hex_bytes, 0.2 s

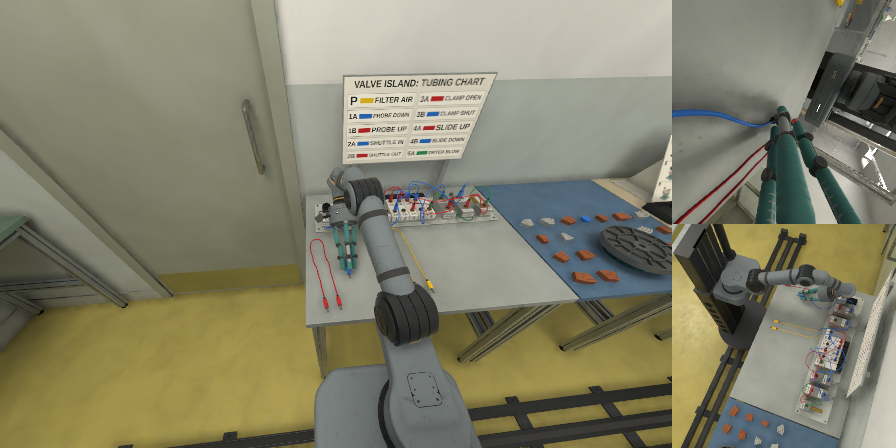R 42 608 436, 10 57 -81, 89 -41 -18, 28. Base. Head -5 44. Camera 635, 0 69 72, 100 0 0

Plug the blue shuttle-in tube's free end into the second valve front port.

8227F2825800800800C8D800800800800800
